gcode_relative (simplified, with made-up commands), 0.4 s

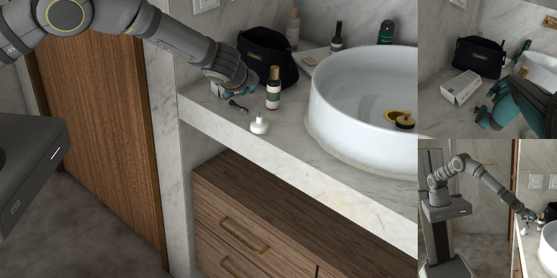R 501 392 829, -33 36 -87, 74 67 0, 11, tips 14 23 90, 14 56 92, 5 37 62. Camera 645 -582 1411, -17 79 -58, 98 19 -3

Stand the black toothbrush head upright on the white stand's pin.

G91 G1 X0.6 Y-1.3 Z1.2 A0.0 B0.0 C0.0 S11.0
